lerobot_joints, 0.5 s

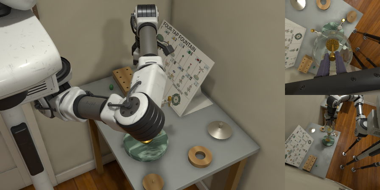R joints 75 109 -64 130 -59 97 114, 557 -22 382, 0 0 -100, -80 -60 0, 15. Torso joints 674. Base. Camera 103 -743 1063, 38 63 -67, 85 -52 0
{"j1.pos": 75.3, "j2.pos": 108.6, "j3.pos": -63.7, "j4.pos": 129.6, "j5.pos": -58.9, "j6.pos": 96.7, "j7.pos": 113.6, "grip.pos": 14, "t1.pos": 674.3, "forward.pos": 0.0, "left.pos": 0.0, "turn_left.pos": 0.0}

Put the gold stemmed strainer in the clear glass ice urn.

{"j1.pos": 75.2, "j2.pos": 108.1, "j3.pos": -64.9, "j4.pos": 130.4, "j5.pos": -60.1, "j6.pos": 95.8, "j7.pos": 113.8, "grip.pos": 0, "t1.pos": 674.3, "forward.pos": 0.0, "left.pos": 0.0, "turn_left.pos": 0.0}
